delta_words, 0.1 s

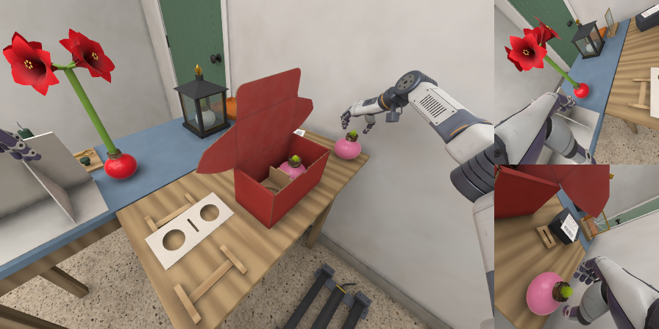R 414 363 651, 22 93 30, -81 0 59, 56, tips 15 11 124, 21 82 125, 4 82 125, -13 83 122, -27 85 109. L -434 235 251, 0 100 0, 6 0 -100, 96, tips 15 12 123, 21 -106 124, 4 -106 125, -13 -107 122, -28 -104 102. Base. Head -4 40. Camera 1297, 0 64 77, 100 0 0

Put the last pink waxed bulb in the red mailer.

R right 1 down 23 away 1 open 1t500500500i500500500m500500500r500500500l500500500 L right 0 B500500500 E500499
